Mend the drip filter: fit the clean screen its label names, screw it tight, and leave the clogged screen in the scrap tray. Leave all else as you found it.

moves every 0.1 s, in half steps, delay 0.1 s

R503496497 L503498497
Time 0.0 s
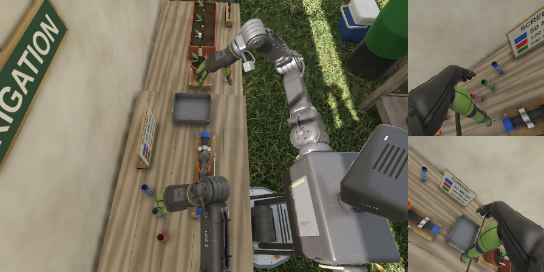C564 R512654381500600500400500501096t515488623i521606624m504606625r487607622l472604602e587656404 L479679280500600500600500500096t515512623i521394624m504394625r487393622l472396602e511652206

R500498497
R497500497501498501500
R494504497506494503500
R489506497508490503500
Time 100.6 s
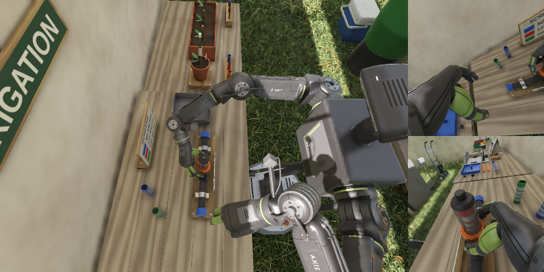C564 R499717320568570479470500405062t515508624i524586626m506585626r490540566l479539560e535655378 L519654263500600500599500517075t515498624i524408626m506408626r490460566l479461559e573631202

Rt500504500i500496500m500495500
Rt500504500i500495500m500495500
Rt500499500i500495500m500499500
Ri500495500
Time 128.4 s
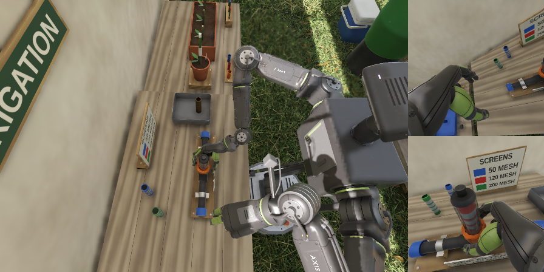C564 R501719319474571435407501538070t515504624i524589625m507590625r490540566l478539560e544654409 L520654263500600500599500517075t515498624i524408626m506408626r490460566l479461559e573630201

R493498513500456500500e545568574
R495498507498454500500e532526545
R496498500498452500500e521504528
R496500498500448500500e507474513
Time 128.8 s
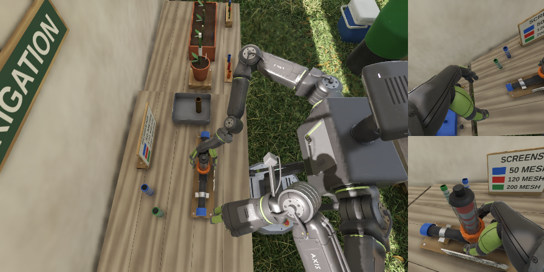C564 R500720321497571430400500504070t515504624i524589625m507590625r490540566l478539560e551663421 L520654264500600500599500517075t515498624i524408626m506408626r490460566l479461559e573630201

R496498496498446500500
R496496496498444500500
R492494499498442502500e459380407
R488490499498438502500e463418399
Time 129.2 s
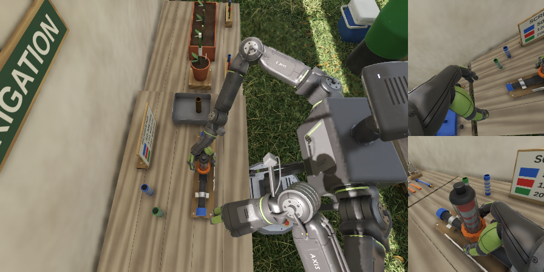C564 R499719320525570434407499464070t515504624i524589625m507590625r490540566l478539560e546644411 L520654264500600500599500517075t515498624i524408626m506408626r490460566l479461559e573630201

R496494496500434500500e466476413
R502500498502430498500
R502500498500426498500
R499498494500426500500
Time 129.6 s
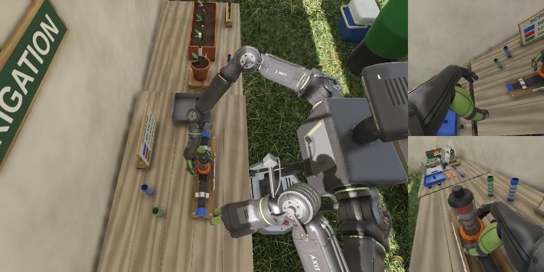C564 R499719320558571460443500418070t515504624i524589625m507590625r490540566l478539560e539644392 L519654264500600500599500517075t515498624i524408626m506408626r490460566l479461559e573630201

R499498494500436500500
R502496496500452500500
R504496498498474500500
R504496502
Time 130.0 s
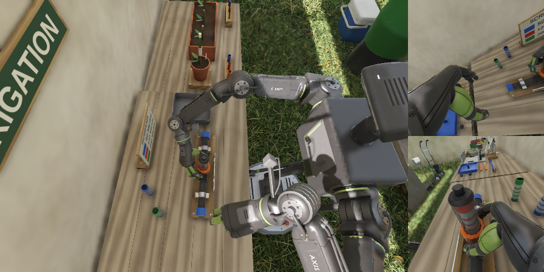C564 R499719320567571478469500405070t515504624i524589625m507590625r490540566l478539560e535655377 L519654263500600500599500517075t515498624i524408626m506408626r490460566l479461559e573630201

hold
hold
Rt500505500i500495500m500495500
hold
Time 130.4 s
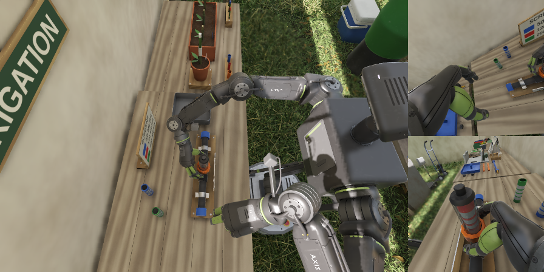C564 R499719320567571478470500405068t515505625i524588625m507588625r490540566l478539560e535655377 L520654264500600500599500517075t515498624i524408626m506408626r490460566l479461559e573630201

Ri500495500m500495500
Rt500504500i500495500m500495500
Rt500504500i500495500m500495500
Rt500504500i500495500m500495500
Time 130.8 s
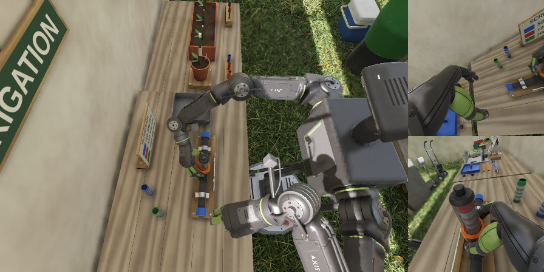C564 R499719320567571478469500405056t515511625i524582626m507582626r490540566l478539560e535655377 L520654263500600500599500517075t515498624i524408626m506408626r490460566l479461559e573630201

Rt500499500i500501500m499500500
Rt500512499i499494500m499494499r500500499l501500499
Rt502529494i499486498m499486496r500500497l501500497
Rt503543488i498478496m500479494
R502498504500508500500m500479494r500500497l501500497
R503498506502524498500t504542487i498476495m500476493r500500497l501500497
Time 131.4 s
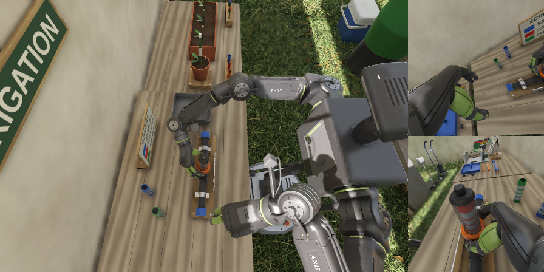C564 R499719320567571478469500405052t515514624i524580625m506581625r490540563l479539557e535654378 L520654263500600500599500517075t515498624i524408626m506408626r490460566l479461559e573630201

R503498506502542500500
R503498510500560500500r500500497l500500498
R505498510500572500500
R507496509500576502500t503544486m499478493r500501497l500501498
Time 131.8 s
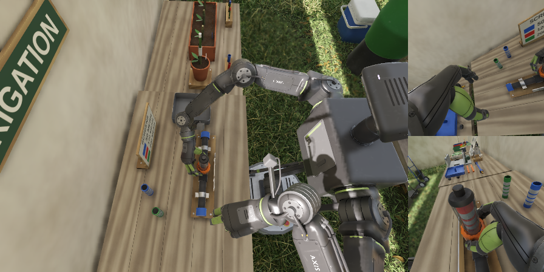C564 R499719320556570456438501422051t516513625i525579625m507580625r490540560l479539554e539643394 L520654263500600500599500517075t515498624i524408626m506408626r490460566l479461559e573630201

R507496507500576502500e536480587
R509498505500572500500e534522589
R512500503502566500500t504544486i497478495m499478494r499501499l500501499
R512500503502562500500
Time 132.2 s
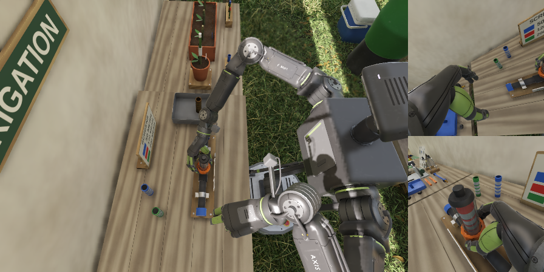C564 R500719320525570433406501466051t515513625i524579625m507580625r490541557l479540552e548647414 L520654263500600500599500517075t515498624i524408626m506408626r490460566l479461559e573630201

R512502503502564500500e533632557
R510502503500570500500m499477493r500501499l500501499e513600513
R510500501500576502500e485556471
R510500499500582502500e458516434
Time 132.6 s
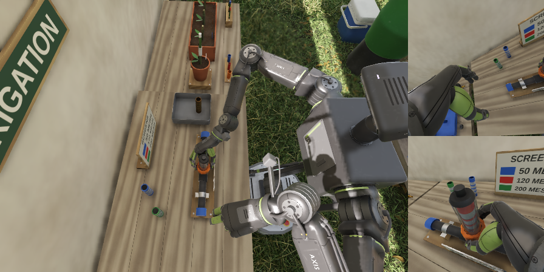C564 R500720320490572431401501515051t516514625i524579625m507580625r490542556l478541551e550667419 L520654263500600500599500517075t515498624i524408626m506408626r490460566l479461559e573630201

R508498497498586502500e442502397
R508498497498590502500e445516379
R508498495500588500500e451510364
R508496495502576500500e462488375
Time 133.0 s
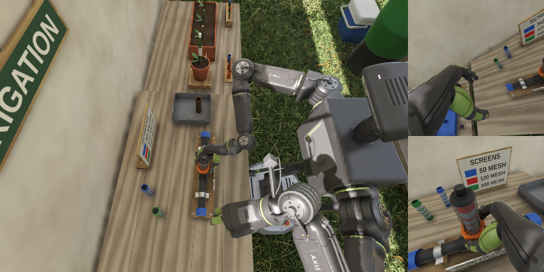C564 R500720320450571450430501571051t515513625i524579625m506580625r490542556l478542551e539669395 L520654263500600500599500517075t515498624i524408626m506408626r490460566l479461559e573630201

R506496497502558502500e479484398
R504496498502546502500e489484419
R502496500500540500500e494486434
R502496500500536500500e497488444
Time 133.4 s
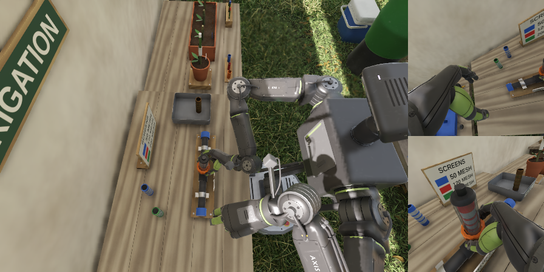C564 R500720320434571475465500594051t515513625i524579625m506579625r490542556l478542551e535666377 L519654263500600500599500517075t515498624i524408626m506408626r490460566l479461559e573630202

R502494500500532502500e499488448
R502494500502528502500e500484456
R502494500500524500500
R502494502500514500500
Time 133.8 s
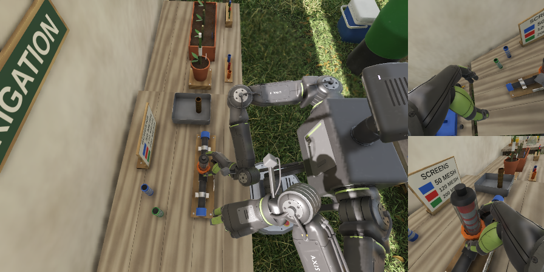C564 R500720320430571491487500599051t515513625i524579625m506580625r490542556l478542551e535664367 L519654263500600500599500517075t515498624i524408626m506408626r490460566l479461559e573631202

hold
hold
hold
R502496502502512502500e502498480
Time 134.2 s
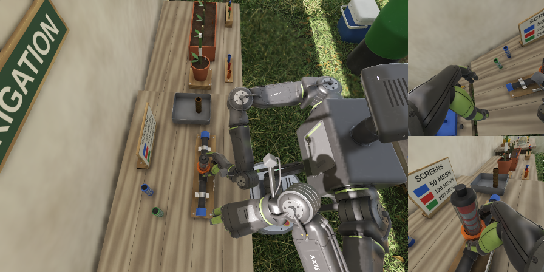C564 R500720320430571493490501600051t514513625i524579625m506580625r490542556l478542551e535664367 L519654263500600500599500517075t515498624i524408626m506408626r490460566l479461559e573630202

R502496502502524502500e505490461
R502496500502536500500e507478443
R502496498502546500500e512474429
R502494498502544500500e512486439
